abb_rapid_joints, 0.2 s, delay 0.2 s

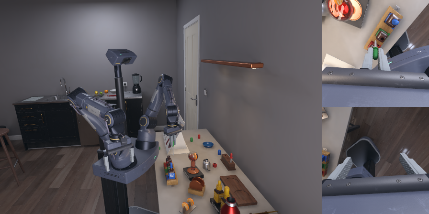R joints -5 -20 -26 111 -28 81 13, 239 -411 328, 0 0 -100, -50 -87 0, 110. L joints -12 21 29 119 -30 60 27, 319 55 233, 1 1 -100, -54 -84 -1, 11. Torso joints 575. Base. Camera 759 -1059 808, -41 88 -26, 91 41 -4
T_ROB_R: MoveAbsJ [-5.1,-20.3,-25.9,111.1,-27.8,81.1,13.0], vmax, fine, tool0;
T_ROB_R: g_MoveTo 110.0;
T_ROB_L: MoveAbsJ [-12.1,20.8,29.0,118.7,-29.9,60.5,26.6], vmax, fine, tool0;
T_ROB_L: g_MoveTo 11.1;
Set_torso [575.0];
Set_base [0.0,0.0,0.0];

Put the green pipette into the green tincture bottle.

T_ROB_L: MoveAbsJ [-14.6,24.5,30.0,121.0,-31.8,56.8,26.6], vmax, fine, tool0;
T_ROB_L: g_MoveTo 8.8;
